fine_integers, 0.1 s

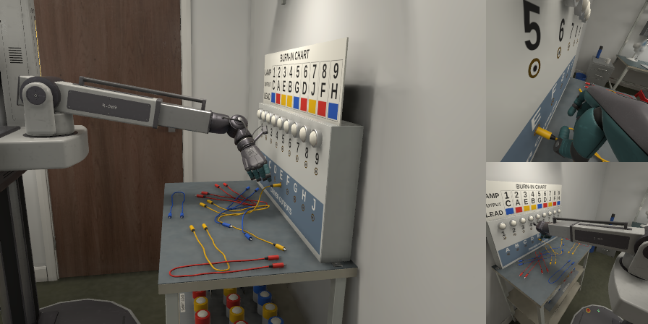R 755 -185 120, 44 -6 -90, -13 -99 0, 7, tips 18 29 104, 18 67 105, 6 35 85, -9 31 78, -18 32 69. Base. Camera 357 -1294 469, 26 94 -23, 97 -26 2
75509,-18492,12009,30231,-1965,7009,700,1772,2900,10387,1777,6696,10500,646,3504,8510,-867,3120,7776,-1794,3171,6934,0,0,0

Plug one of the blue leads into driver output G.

71503,-22290,11351,29385,-4925,7251,715,1768,2907,10385,1779,6661,10486,646,3604,8710,-865,3129,7765,-1790,3209,7092,0,1,0
